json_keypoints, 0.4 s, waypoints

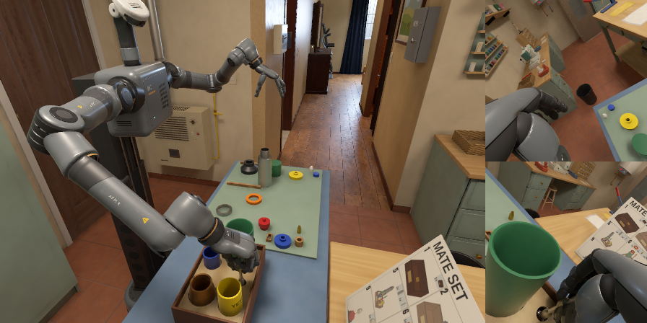R 511 -544 124, -1 5 -100, 99 12 0, 8, tips 16 32 123, 24 56 124, 6 57 124, -13 40 62. L 565 215 377, 0 0 -100, -100 0 0, 96, tips 17 13 122, 29 -106 123, 6 -107 125, -18 -107 121. Base. Camera 589 -1009 663, -12 88 -46, 99 11 -4
{"right": {"points": [512.4, -550.2, 243.9, 497.3, -545.8, 124.2, 524.9, -542.4, 124.0], "thumb": [16.5, 32.0, 123.2], "index": [24.3, 55.8, 124.2], "middle": [5.6, 56.8, 124.4], "ring": [-13.2, 40.5, 62.3]}, "left": {"points": [565.1, 214.9, 497.1, 507.1, 214.8, 377.1, 623.1, 214.8, 377.1], "thumb": [16.9, 12.7, 122.0], "index": [29.1, -106.0, 123.5], "middle": [5.6, -106.9, 124.6], "ring": [-18.0, -107.0, 121.0]}, "base": [0.0, 0.0, 0.000]}

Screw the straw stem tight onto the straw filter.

{"right": {"points": [516.2, -548.7, 243.8, 505.9, -542.2, 124.0, 525.8, -543.8, 123.9], "thumb": [17.0, 38.6, 121.8], "index": [24.2, 52.3, 123.3], "middle": [5.6, 53.4, 123.3], "ring": [-13.2, 40.4, 61.3]}, "left": {"points": [566.9, 214.9, 496.3, 508.8, 214.9, 376.4, 624.8, 214.9, 376.3]}}
